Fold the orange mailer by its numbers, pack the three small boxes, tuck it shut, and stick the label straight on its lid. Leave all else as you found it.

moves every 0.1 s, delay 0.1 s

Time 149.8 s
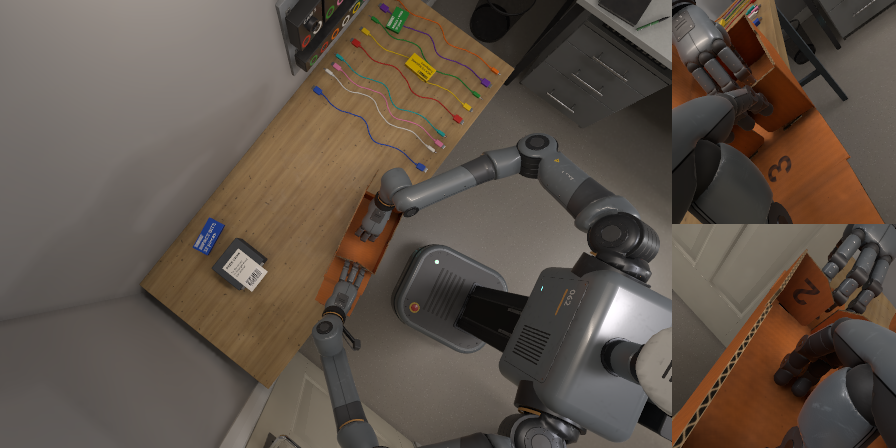C585 R527808278493600502455499411056t516510623i527581624m506583625r484583621e622740316 L507805227497600507456505410096t517537607i532370606m506369607r479369604e520697147

L499501502
L493501489
Ri500504500 L488501476
Rt502501501 L487503462500499499500
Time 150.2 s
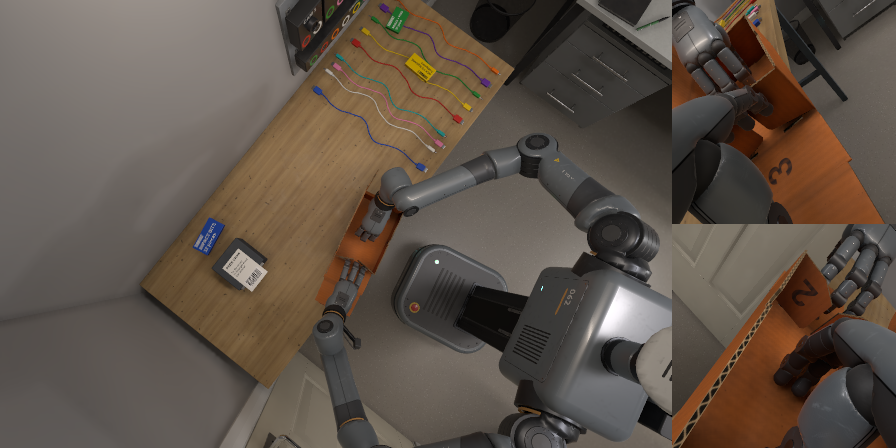C585 R527808278493600502455499411055t516510623i527581625m506583625r484583621e622740316 L505805223497600507456505410096t517537607i532370606m506369607r479369604e520697144

Ri500504500 L489505452501497497500
Ri500504500 L490505448501496497500
L490505447500496498500
Ri500505500 L491505448500497497500
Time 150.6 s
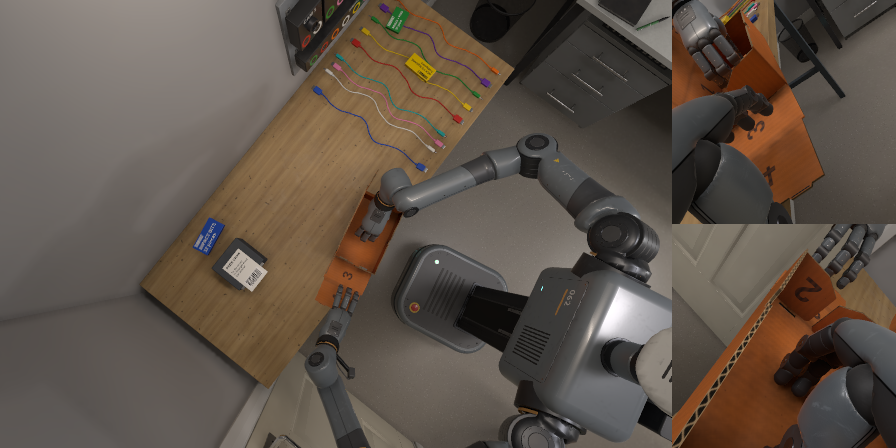C585 R527808278493600503455500411055t516510624i527581624m506583625r484583621e622740316 L502807201500600509461508408096t517537607i532370606m506369607r479369604e526696130

L491506449501497497500
Ri500505501 L491511454501497498500e509503485
Ri500505501 L492517461500497498500e504506494
Ri501506501 L495527478e500517502
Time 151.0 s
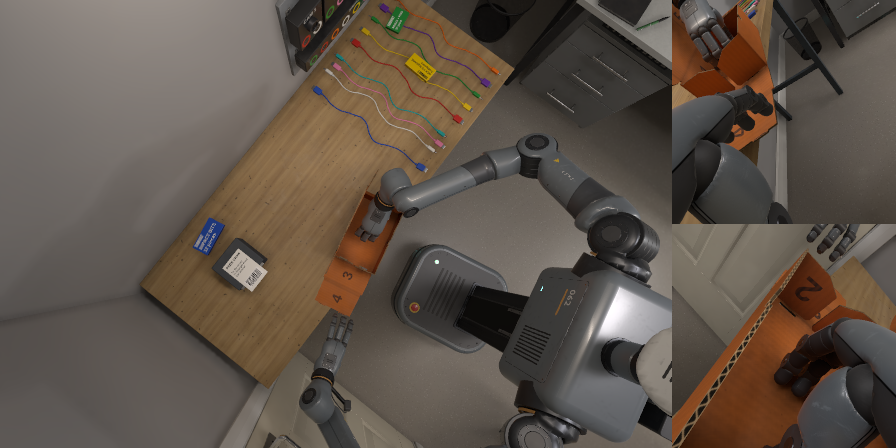C585 R527808278493600503455500411055t517511624i527581625m506583625r484583621e622740316 L499811180503599510466511407096t517537607i532370606m506369607r479369604e530698124

L497536493e497526509
Rt502500500 L498540501
L498537502
Ri501507500 L498523501
